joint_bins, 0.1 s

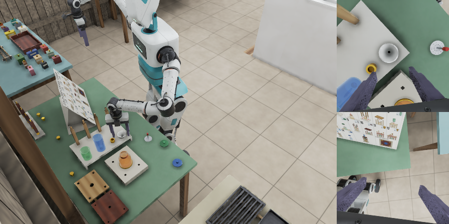R joints -18 129 27 99 127 -89 24, 410 -367 1145, 0 0 -100, 0 -100 0, 128. L joints 65 58 -79 104 74 -83 -66, 439 294 834, 0 0 -100, -93 36 0, 78. Torso joints 385. Base. Camera 642 1389 2112, -31 -63 -72, -89 46 -3

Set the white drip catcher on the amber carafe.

128 128 128 128 128 128 128 255 126 124 126 130 125 129 125 156 128 128 128 128
